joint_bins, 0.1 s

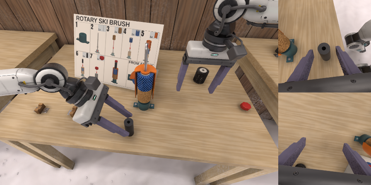R joints 112 31 -112 90 -71 80 54, 496 -156 137, -1 0 -100, -1 100 0, 104. L joints 80 60 -94 123 -79 48 144, 365 77 69, 0 -64 -77, -100 0 0, 61. Torso joints 259. Camera 148 8 485, 66 7 -75, 11 -99 0

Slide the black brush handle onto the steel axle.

128 128 128 128 128 128 128 207 126 126 127 127 125 126 130 122 128
